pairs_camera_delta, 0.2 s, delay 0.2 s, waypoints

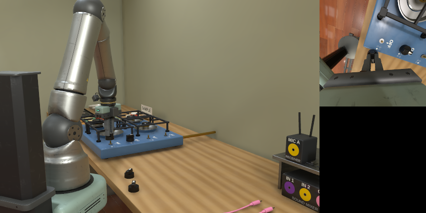R -217 113 1309, 2 99 17, 60 -15 79, 11. Base. Camera 1307, -1 -99 -17

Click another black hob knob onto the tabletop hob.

position x=-3 y=-8 z=+31 rotation rx=-0.4 ry=-41.3 rz=-7.3 grip=-11 | base forward=+0 left=+0 turn_left=+0.1
